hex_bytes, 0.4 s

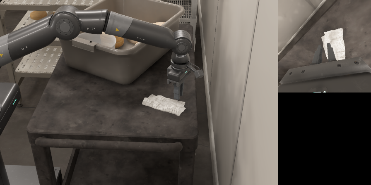R 132 912 1294, -1 100 -1, -51 -1 -86, 19. Camera 1781, -1 57 82, 100 2 0

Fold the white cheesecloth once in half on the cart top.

8117C8951800800800D4A
